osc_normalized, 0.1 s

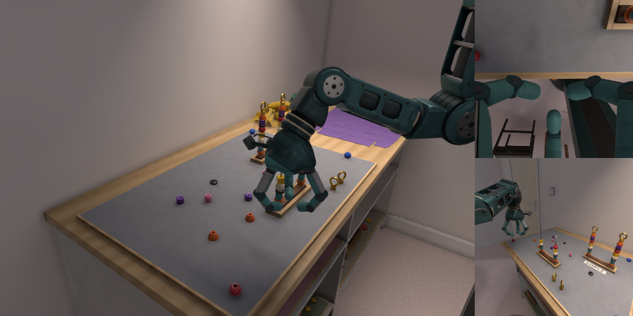R 295 217 127, -7 -3 -100, -50 -86 6, 35, tips 0 -26 136, 22 13 136, -22 13 137. Base. Camera 52 737 510, 52 -73 -44, -81 -59 2

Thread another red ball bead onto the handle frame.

[0.007, 0.139, -0.059, 0.017, -0.015, 0.076, 0.53, 0.000, 0.000, 0.000, 0.000, 0.000, 0.000, 0.000, 0.000, 0.000, 0.000, 0.000, 0.000]
